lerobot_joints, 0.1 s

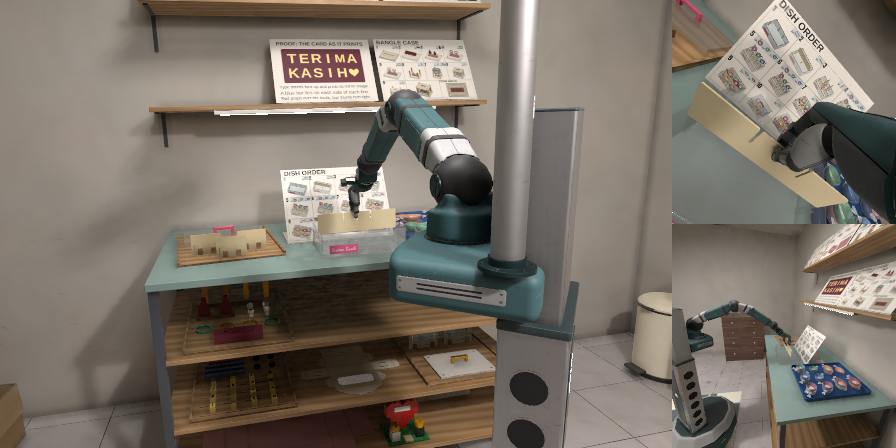R joints 49 58 65 14 0, 573 -565 128, 8 -9 -99, 66 -75 12, 0, tips 15 41 124, 20 52 125, 5 53 125. Torso joints 645. Base. Camera -176 937 466, 47 -85 -22, -88 -48 -3
{"j1.pos": 48.8, "j2.pos": 57.9, "j3.pos": 64.7, "j4.pos": 13.7, "j5.pos": -0.2, "grip.pos": 0, "thumb_x.pos": 14.8, "thumb_y.pos": 40.6, "thumb_z.pos": 123.7, "index_x.pos": 20.3, "index_y.pos": 52.0, "index_z.pos": 125.4, "middle_x.pos": 4.8, "middle_y.pos": 52.9, "middle_z.pos": 125.1, "t1.pos": 644.8, "forward.pos": 0.0, "left.pos": 0.0, "turn_left.pos": 0.0}

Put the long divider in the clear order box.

{"j1.pos": 48.9, "j2.pos": 57.8, "j3.pos": 65.5, "j4.pos": 12.4, "j5.pos": 0.5, "grip.pos": 0, "thumb_x.pos": 18.4, "thumb_y.pos": 68.0, "thumb_z.pos": 109.8, "index_x.pos": 19.3, "index_y.pos": 33.4, "index_z.pos": 115.9, "middle_x.pos": 5.0, "middle_y.pos": 43.0, "middle_z.pos": 119.7, "t1.pos": 644.7, "forward.pos": -0.1, "left.pos": 0.0, "turn_left.pos": 0.0}
